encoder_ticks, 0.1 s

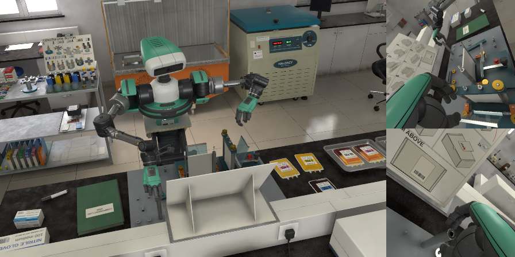R joints 93 30 -82 72 59 -66 46, 685 -137 164, 0 0 -100, 100 0 0, 35, tips 15 22 124, 24 72 125, 7 72 125, -10 40 66, -21 39 60. L joints 107 86 -74 103 120 -85 -37, 428 343 314, 0 0 -100, -50 86 0, 24, tips 15 -27 124, 23 -66 126, 7 -67 125, -10 -40 66, -22 -39 59. Torso joints 239. Base. Camera 1816 -171 1187, -84 15 -52, 21 98 -4
3103,2395,1114,2865,2719,1292,2567,35,15,22,124,24,72,125,7,72,125,-10,40,66,-21,39,60,3260,3022,1203,3222,3411,1086,1630,24,15,-27,124,23,-66,126,7,-67,125,-10,-40,66,-22,-39,59,239,0,0,2048

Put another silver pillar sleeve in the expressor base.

3099,2394,1113,2865,2715,1296,2570,26,15,27,124,24,69,125,7,67,125,-10,40,66,-21,39,60,3260,3022,1203,3222,3411,1086,1630,24,15,-28,124,23,-66,126,7,-66,125,-10,-40,66,-21,-39,59,239,0,0,2048
